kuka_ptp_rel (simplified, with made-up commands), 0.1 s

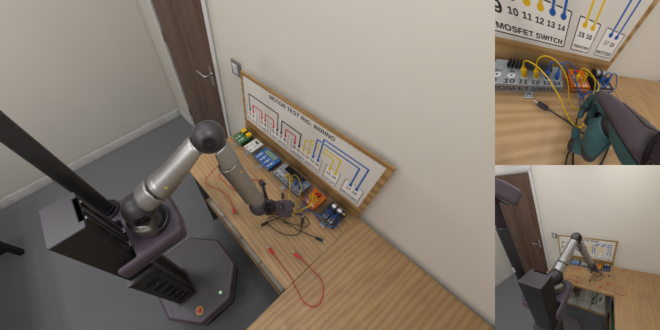R joints 13 56 -22 106 -46 -30 68, 540 -212 877, 13 21 -97, 85 -53 0, 10, tips 18 29 107, 18 65 108, 6 44 74, -10 40 66, -22 39 59. Torso joints 778. Base. Camera 174 -523 1862, 33 50 -80, 78 -62 -7

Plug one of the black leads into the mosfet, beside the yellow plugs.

PTP_REL {A1 0.80, A2 1.64, A3 1.60, A4 -1.57, A5 0.70, A6 -1.63, A7 1.34}
GRIP(10.0)
